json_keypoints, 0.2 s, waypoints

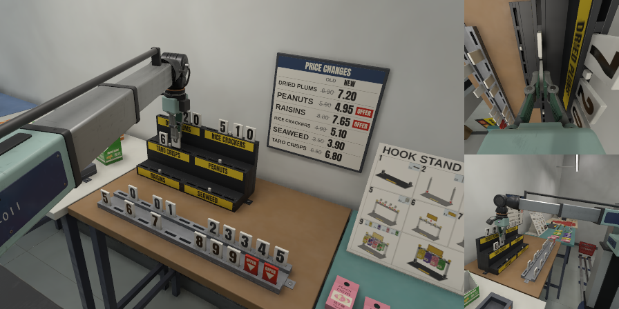R 328 -831 166, 0 0 -100, -1 -100 0, 5. Base. Camera -296 -53 612, 41 -78 -46, -87 -49 5
{"arm": {"points": [327.6, -831.4, 285.9, 327.7, -818.7, 165.9, 327.5, -843.4, 165.8]}, "base": [0.0, 0.0, 0.000]}

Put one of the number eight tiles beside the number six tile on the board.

{"arm": {"points": [327.3, -831.2, 276.9, 327.5, -820.9, 156.9, 327.4, -840.9, 156.9]}, "base": [-0.1, 0.0, 0.000]}
